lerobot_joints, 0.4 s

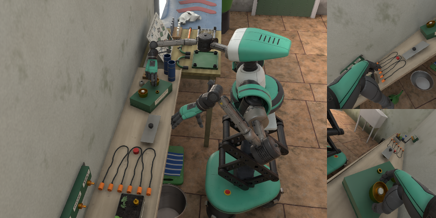R joints 99 37 -87 56 124 -82 -79, 612 -194 92, 1 1 -100, -8 100 0, 68, tips 15 5 124, 23 89 126, 6 88 126, -10 40 66, -21 39 60. L joints 111 102 -53 117 100 -98 17, 351 429 336, 0 0 -100, -100 1 0, 96, tips 15 12 123, 21 -106 124, 4 -106 125, -13 -107 122, -28 -104 102. Torso joints 197. Base. Camera 289 1436 1316, 12 -74 -66, -99 -15 -2
{"right_j1.pos": 98.7, "right_j2.pos": 37.1, "right_j3.pos": -87.1, "right_j4.pos": 55.6, "right_j5.pos": 124.1, "right_j6.pos": -81.8, "right_j7.pos": -79.1, "right_grip.pos": 71, "right_thumb_x.pos": 14.8, "right_thumb_y.pos": 5.2, "right_thumb_z.pos": 124.3, "right_index_x.pos": 23.5, "right_index_y.pos": 88.6, "right_index_z.pos": 125.5, "right_middle_x.pos": 6.0, "right_middle_y.pos": 88.1, "right_middle_z.pos": 125.6, "right_ring_x.pos": -9.7, "right_ring_y.pos": 40.0, "right_ring_z.pos": 66.2, "right_little_x.pos": -21.5, "right_little_y.pos": 39.1, "right_little_z.pos": 59.5, "left_j1.pos": 110.9, "left_j2.pos": 102.3, "left_j3.pos": -52.8, "left_j4.pos": 116.8, "left_j5.pos": 100.3, "left_j6.pos": -97.5, "left_j7.pos": 16.7, "left_grip.pos": 100, "left_thumb_x.pos": 15.1, "left_thumb_y.pos": 12.0, "left_thumb_z.pos": 123.1, "left_index_x.pos": 21.1, "left_index_y.pos": -105.7, "left_index_z.pos": 124.2, "left_middle_x.pos": 4.0, "left_middle_y.pos": -106.2, "left_middle_z.pos": 125.3, "left_ring_x.pos": -12.5, "left_ring_y.pos": -106.9, "left_ring_z.pos": 121.5, "left_little_x.pos": -28.1, "left_little_y.pos": -104.4, "left_little_z.pos": 102.2, "t1.pos": 196.9, "forward.pos": 0.0, "left.pos": 0.0, "turn_left.pos": 0.0}

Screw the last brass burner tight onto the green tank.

{"right_j1.pos": 98.7, "right_j2.pos": 26.9, "right_j3.pos": -85.9, "right_j4.pos": 38.9, "right_j5.pos": 123.4, "right_j6.pos": -96.1, "right_j7.pos": -97.8, "right_grip.pos": 71, "right_thumb_x.pos": 14.6, "right_thumb_y.pos": 5.5, "right_thumb_z.pos": 124.3, "right_index_x.pos": 23.6, "right_index_y.pos": 89.3, "right_index_z.pos": 125.4, "right_middle_x.pos": 6.0, "right_middle_y.pos": 88.0, "right_middle_z.pos": 125.6, "right_ring_x.pos": -9.8, "right_ring_y.pos": 40.0, "right_ring_z.pos": 65.9, "right_little_x.pos": -21.0, "right_little_y.pos": 39.2, "right_little_z.pos": 59.3, "left_j1.pos": 110.9, "left_j2.pos": 102.3, "left_j3.pos": -52.7, "left_j4.pos": 116.8, "left_j5.pos": 100.3, "left_j6.pos": -97.6, "left_j7.pos": 16.8, "left_grip.pos": 100, "left_thumb_x.pos": 15.1, "left_thumb_y.pos": 12.0, "left_thumb_z.pos": 123.1, "left_index_x.pos": 21.1, "left_index_y.pos": -105.7, "left_index_z.pos": 124.2, "left_middle_x.pos": 4.0, "left_middle_y.pos": -106.2, "left_middle_z.pos": 125.3, "left_ring_x.pos": -12.5, "left_ring_y.pos": -106.9, "left_ring_z.pos": 121.5, "left_little_x.pos": -28.1, "left_little_y.pos": -104.4, "left_little_z.pos": 102.2, "t1.pos": 196.9, "forward.pos": 0.0, "left.pos": 0.0, "turn_left.pos": 0.0}
